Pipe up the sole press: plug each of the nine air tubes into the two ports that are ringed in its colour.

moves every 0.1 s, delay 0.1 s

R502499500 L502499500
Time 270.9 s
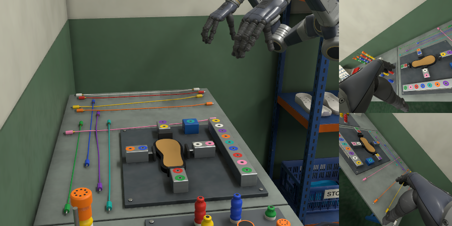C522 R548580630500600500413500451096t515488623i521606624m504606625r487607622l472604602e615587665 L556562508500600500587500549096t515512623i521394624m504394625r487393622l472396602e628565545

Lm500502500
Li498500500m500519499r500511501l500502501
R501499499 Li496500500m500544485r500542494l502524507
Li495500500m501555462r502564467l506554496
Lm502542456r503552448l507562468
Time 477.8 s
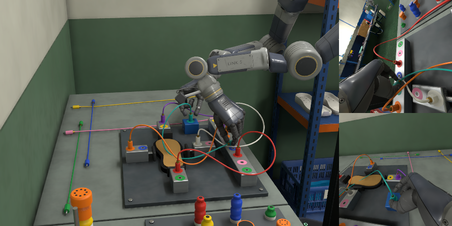C522 R517629562501573432400504502011t515529624i515566625m507544574r491540566l479539559e602594649 L545632514517596520433497574002t515465624i516440625m507456567r490459559l479459553e595574524

Li500501500m500500503r500500503l500501503
Lt500499500m500500503
hold
Lt500499500m500500502r500501501l500500501
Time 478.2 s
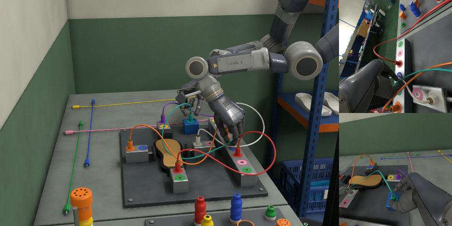C522 R517629562501573432400504502011t515529624i515566625m507544574r491540566l479539559e602594649 L545632514517596520433496574002t515465624i516440625m507456570r490459562l479460556e595574524

R501499499 Lr500501501
hold
Lr500500501l501500501
Lm500500501
R501500500
Re499495499 Le498492499
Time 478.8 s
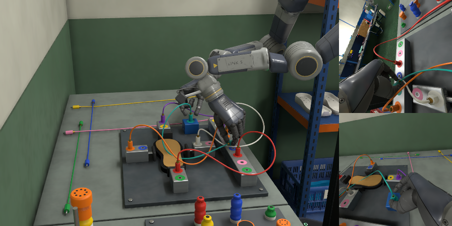C522 R517629561501573432400504502011t515529624i515566625m507544574r491540566l479539559e602594648 L545632514517596520433497574002t515465624i516440625m507456572r491460564l479460558e595574524

Re500490498 Le497486499
R502500499e500487498 Le496481499
Re500485498 Le495477499
Re500484498 Le494474498
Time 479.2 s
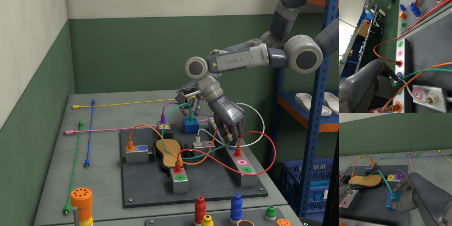C522 R517629561501573432400504502011t515529624i515566625m507544574r491540566l479539559e602591648 L545632514517596520433497574002t515465624i516440625m507456572r491460564l479460558e594569524

Re499484498 Le493473498
R501499500e498486498 Le492474498
Re499490498 Le493478498
L502499499
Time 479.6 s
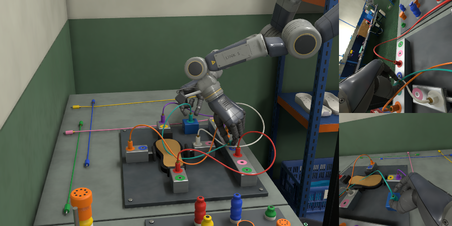C522 R517629562501573432400504502011t515529624i515566625m507544574r491540566l479539559e602584647 L545632514517596520433497574002t515465624i516440625m507456572r491460564l479460558e592558523

hold
hold
hold
hold
L502499500496500504500
